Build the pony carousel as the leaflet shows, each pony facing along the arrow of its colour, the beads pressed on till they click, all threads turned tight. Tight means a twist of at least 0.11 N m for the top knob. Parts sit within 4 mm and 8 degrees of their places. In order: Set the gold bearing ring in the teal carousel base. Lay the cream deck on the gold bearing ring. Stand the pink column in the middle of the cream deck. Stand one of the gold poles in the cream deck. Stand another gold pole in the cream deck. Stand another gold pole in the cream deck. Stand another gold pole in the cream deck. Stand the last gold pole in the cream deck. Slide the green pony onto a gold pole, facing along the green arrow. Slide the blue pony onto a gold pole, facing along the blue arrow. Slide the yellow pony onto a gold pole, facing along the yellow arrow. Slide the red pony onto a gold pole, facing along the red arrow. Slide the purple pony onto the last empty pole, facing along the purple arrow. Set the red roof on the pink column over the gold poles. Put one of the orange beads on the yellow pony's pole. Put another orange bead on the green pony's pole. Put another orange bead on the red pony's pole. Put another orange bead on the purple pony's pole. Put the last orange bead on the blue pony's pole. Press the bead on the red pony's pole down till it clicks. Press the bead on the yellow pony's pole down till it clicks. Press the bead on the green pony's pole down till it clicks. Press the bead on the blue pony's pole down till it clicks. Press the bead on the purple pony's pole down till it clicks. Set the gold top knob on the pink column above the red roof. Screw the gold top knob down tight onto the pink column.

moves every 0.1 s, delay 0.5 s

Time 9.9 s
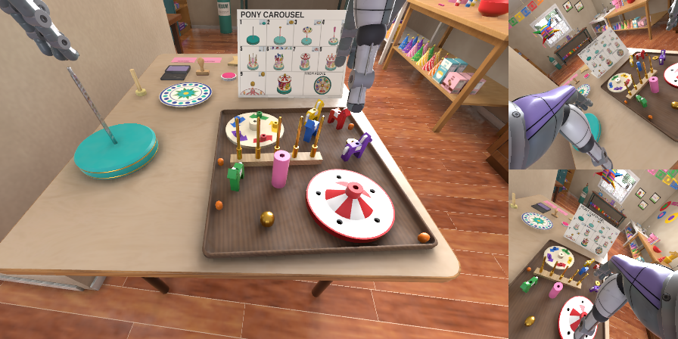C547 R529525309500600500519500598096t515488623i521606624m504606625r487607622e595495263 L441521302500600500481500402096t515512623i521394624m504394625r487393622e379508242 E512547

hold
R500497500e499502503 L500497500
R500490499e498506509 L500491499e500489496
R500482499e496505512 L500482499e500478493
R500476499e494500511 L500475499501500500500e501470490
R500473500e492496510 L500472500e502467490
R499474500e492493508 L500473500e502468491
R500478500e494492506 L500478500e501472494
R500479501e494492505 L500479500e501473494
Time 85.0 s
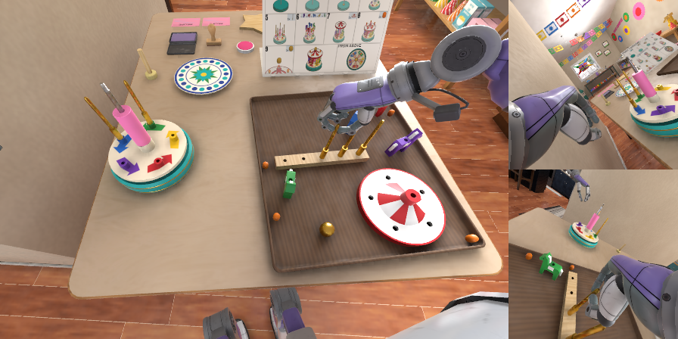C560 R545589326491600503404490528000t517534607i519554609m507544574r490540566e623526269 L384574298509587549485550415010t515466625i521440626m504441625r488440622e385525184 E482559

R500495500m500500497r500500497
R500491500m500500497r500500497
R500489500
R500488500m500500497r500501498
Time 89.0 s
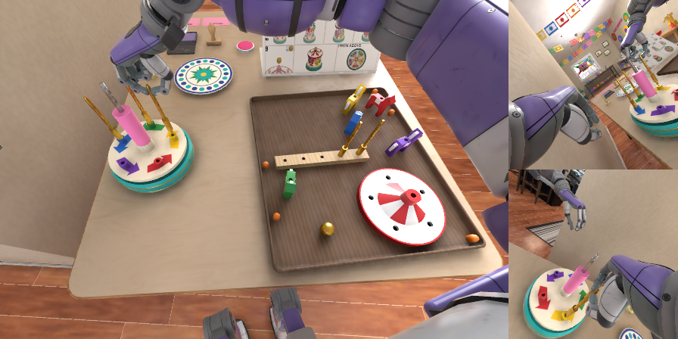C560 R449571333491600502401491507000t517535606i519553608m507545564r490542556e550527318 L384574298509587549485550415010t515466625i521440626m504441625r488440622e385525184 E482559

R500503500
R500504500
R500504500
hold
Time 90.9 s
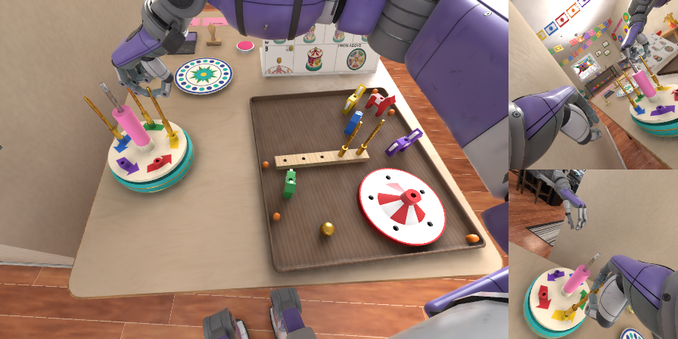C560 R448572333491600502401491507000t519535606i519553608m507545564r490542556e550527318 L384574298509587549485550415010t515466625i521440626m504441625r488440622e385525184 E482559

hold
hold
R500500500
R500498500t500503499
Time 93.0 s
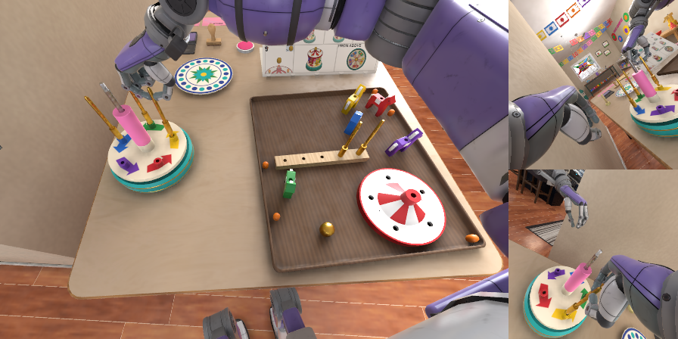C560 R448574333491600502401491507000t518535606i519553608m507545564r490542556e550529318 L384574298509587549485550415010t515466625i521440626m504441625r488440622e385525184 E482559

hold
R500501500
R500503500
R500504500
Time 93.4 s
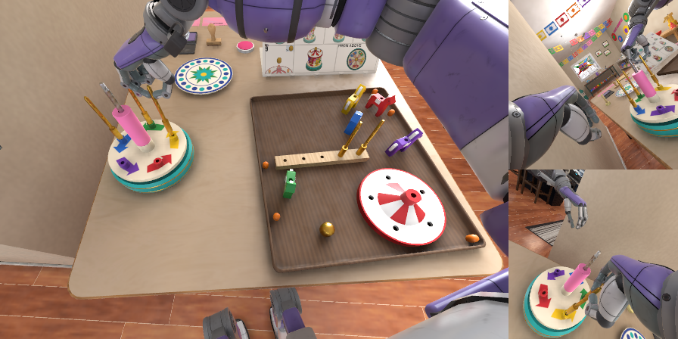C560 R449573333491600502401491507000t518535606i519553608m507545564r490542556e550528318 L384574298509587549485550415010t515466625i521440626m504441625r488440622e385525184 E482559

R500504500
R500503500
hold
hold
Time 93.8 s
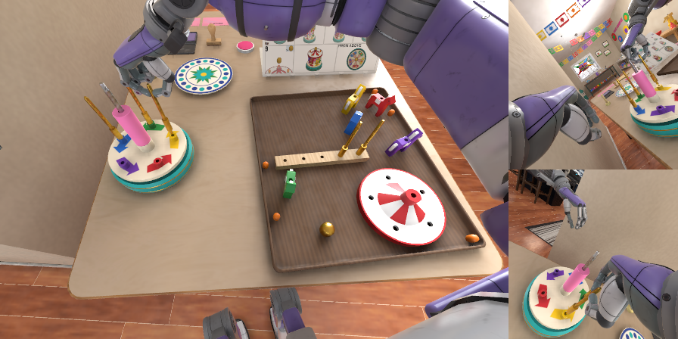C560 R449573333491600502401491507000t518535606i519553608m507545564r490542556e550528318 L384574298509587549485550415010t515466625i521440626m504441625r488440622e385525184 E482559

hold
R500502500e500497500
R500505500
R500506500
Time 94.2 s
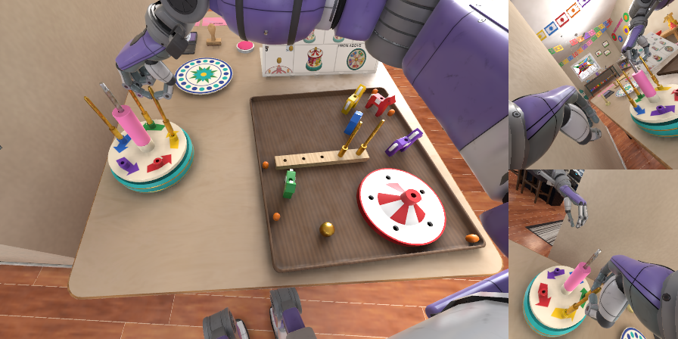C560 R449574333491600502401491507000t518535606i519553608m507545564r490542556e550529318 L384574298509587549485550415010t515466625i521440626m504441625r488440622e385525184 E482559

R500506500
R500503500
hold
hold
Rt500502499
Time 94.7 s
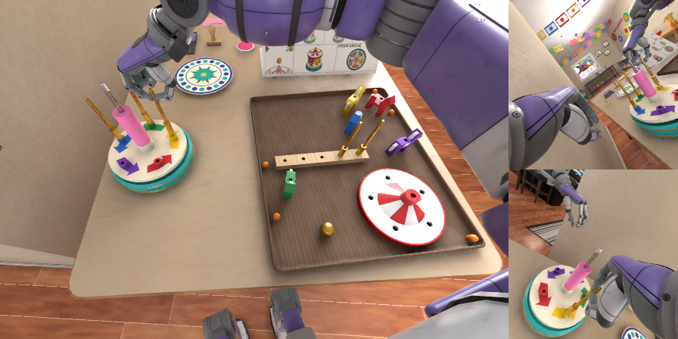C560 R449576334491600502401491507000t518535606i519553608m507545564r490542556e550529318 L384574298509587549485550415010t515466625i521440626m504441625r488440622e385525184 E482559

R500499500t500501500i500499499
Rt500499500i500501500
Rt500499500i500501500
Rt500498500i500502500
Rt500497500i500502500
Rt500494500i499507500m500500502r500499501
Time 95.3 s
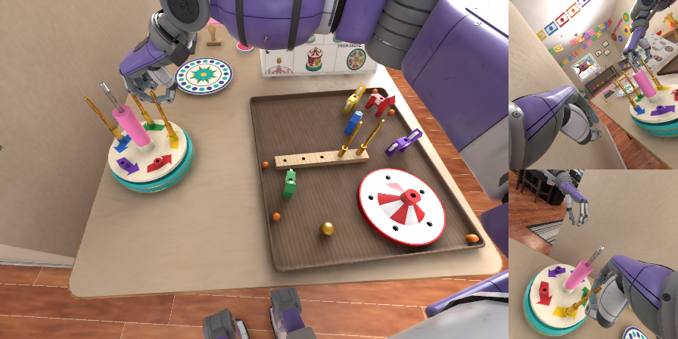C560 R449577334491600502401491507000t518535606i519553608m507545564r490542556e550529318 L384574298509587549485550415010t515466625i521440626m504441625r488440622e385525184 E482559

Rt499492501i498511500m500499505r500499505
R500499500t499500500i499504500m500500506r500499505
R500490500t499498500i499506500m500500506r500499506
R501479500t499497500i499505500m500500505r500499505
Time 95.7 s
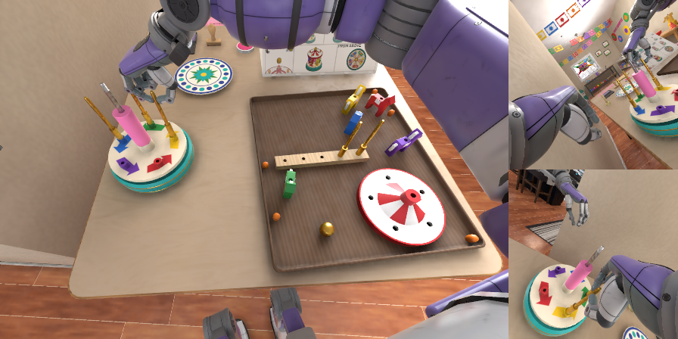C560 R449576334491600502401491507002t518533606i519556608m507545564r490542556e550529318 L384574298509587549485550415010t515466625i521440626m504441625r488440622e385525184 E482559

R507471499
R516472499t500498500m500499502
R533483498500502500500r500500501e531489498
R547497497500503500500e548496494
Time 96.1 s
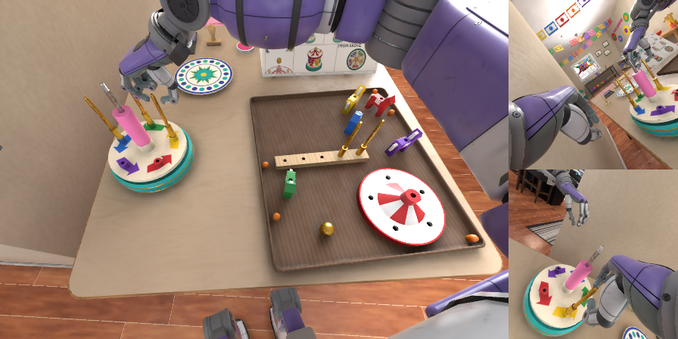C560 R449576334491600502401491507011t517528607i518564608m507544569r490541561e550529318 L384574298509587549485550415010t515466625i521440626m504441625r488440622e385525184 E482559

R554506496500503500500e553502490
R556508496499503500500e553505486
R556509496499503499500e553505482
R555509496499502499500e549505479
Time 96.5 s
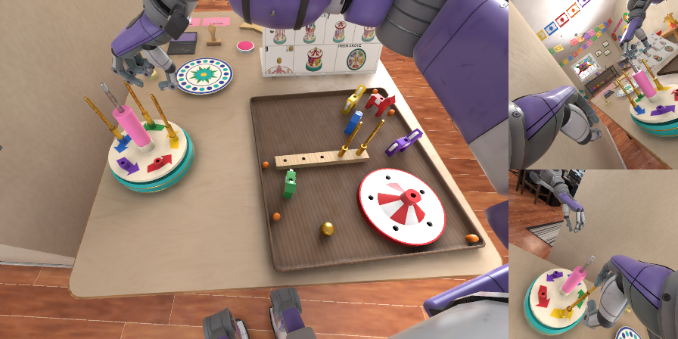C560 R453565333491600502401490508017t517524607i517569608m507543574r490540565e557524318 L384574298509587549485550415010t515466625i521440626m504441625r488440622e385525184 E482559

R556509496499502499500e548506475
R556509496499503500500e547504471
R556509496500503500500e545503467
R555508496499503500500e541501465
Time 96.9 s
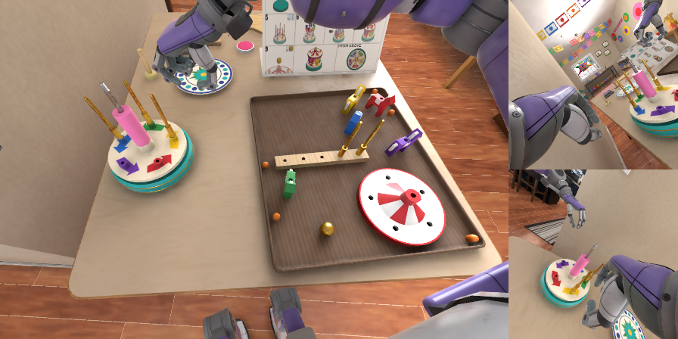C560 R476567332490599502401490513017t517524607i517569608m507543574r490540566e579525312 L384574298509587549485550415010t515466625i521440626m504441625r488440622e385525184 E482559

R555508497499503499500
R556509497499503499500
R555508496500503500500
R556508496500503500500
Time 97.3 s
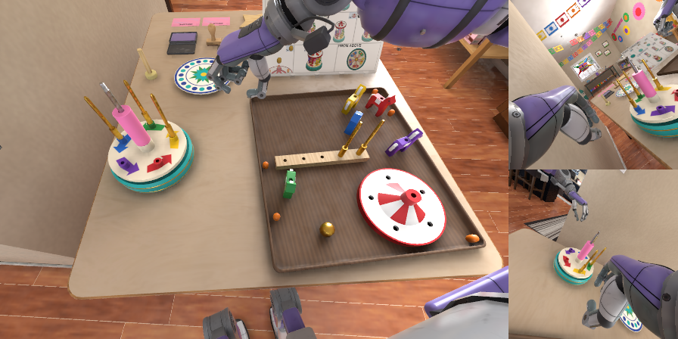C560 R499570331490600502402490517017t517524607i517569608m507543574r490540566e599526301 L384574298509587549485550415010t515466625i521440626m504441625r488440622e385525184 E482559

R556508496499503500500
R555508497499503499500
R552508497499503499500
R547508497
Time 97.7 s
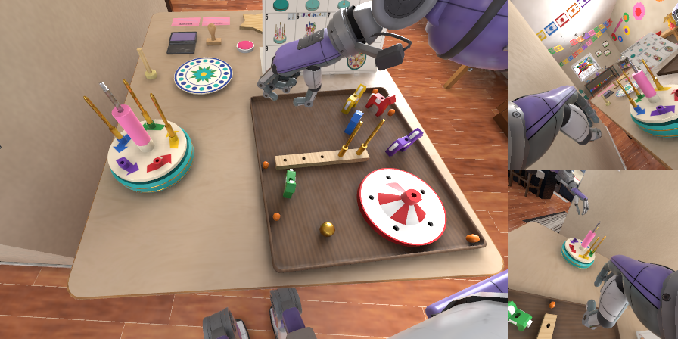C560 R522573330491600503403490521017t517524607i517569608m507543574r490540566e615527284 L384574298509587549485550415010t515466625i521440626m504441625r488440622e385525184 E482559

R535512497500502500500
R520514499
R508511500
hold
